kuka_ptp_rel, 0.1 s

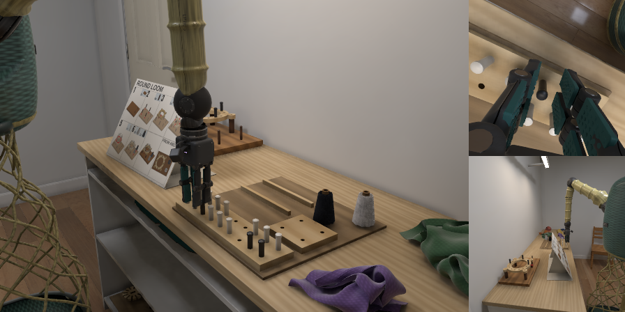R joints 138 37 -34 124 0 -2 123, 399 -596 80, 0 0 -100, -14 99 0, 26. Torso joints 767. Base. Camera -97 -1460 521, 55 77 -33, 81 -58 -1

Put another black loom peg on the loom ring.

PTP_REL {A1 -0.30, A2 0.11, A3 0.13, A4 -0.08, A5 0.07, A6 0.04, A7 -0.03}
